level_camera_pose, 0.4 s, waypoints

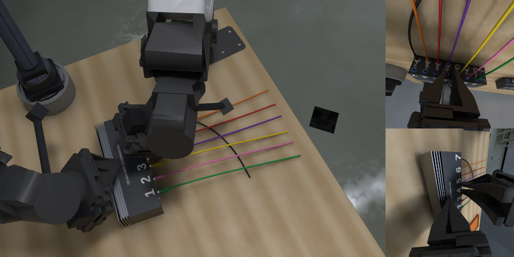R -155 585 226, 62 72 32, 63 -69 35, 0. L -88 606 251, -51 84 -19, 33 -1 -94, 16. Camera 643, -4 90 44, 100 4 0
R461646307562572532563431535000 L478651313449584481533499406016

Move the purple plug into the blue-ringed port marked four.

R461646307561572532563431535000 L477656313449584482533500406016
